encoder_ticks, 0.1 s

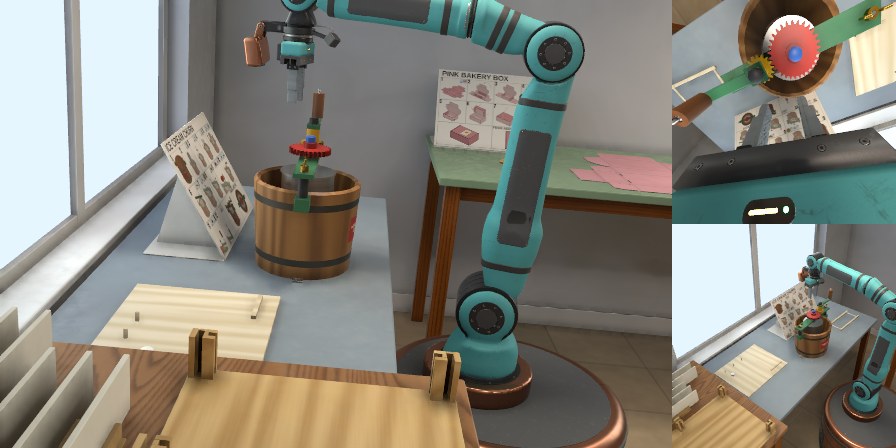R joints 0 -10 97 2 93 3, 551 4 380, -1 3 -100, 5 100 3, 38. Base. Camera 168 1664 645, 15 -94 -31, -98 -18 8
2052,1937,3151,2067,3106,2080,38,0,0,2048

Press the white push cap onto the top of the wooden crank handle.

1961,1951,3174,2071,3064,2130,38,0,0,2048
